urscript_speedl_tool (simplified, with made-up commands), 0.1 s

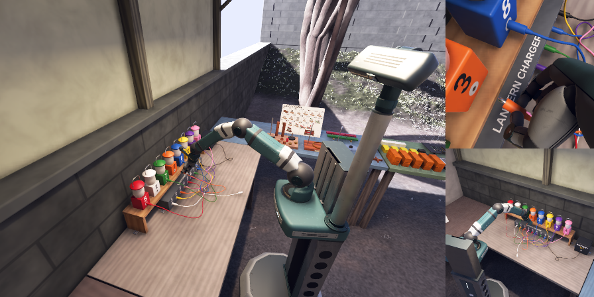R -247 849 1110, -58 74 -35, 24 56 79, 0, tips 18 36 106, 19 57 108, 7 45 63. Base. Camera 1752, 1 51 86, 100 -2 0

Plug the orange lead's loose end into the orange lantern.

speedl(in_tool([0.022, -0.001, 0.013, 0.00, 0.00, 0.00]), a=5)
rq_move(255)
set_thumb([0.006, -0.027, 0.022])
set_index([-0.004, 0.025, 0.024])
set_middle([0.000, 0.000, 0.000])
set_base([0.000, 0.000, 0.00])
